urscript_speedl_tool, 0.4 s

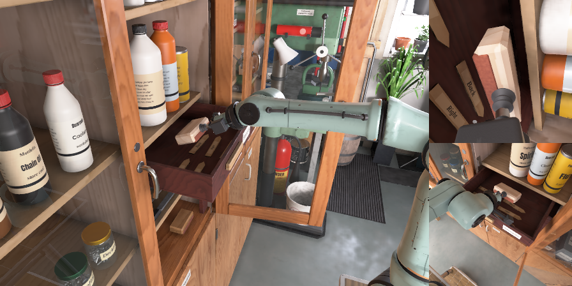R -36 405 745, -80 49 33, -47 -87 16, 0. Camera 1856, 0 52 86, 100 0 0

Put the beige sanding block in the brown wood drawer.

speedl(in_tool([-0.058, 0.033, 0.226, -0.07, 0.09, -0.04]), a=5)
rq_move(255)
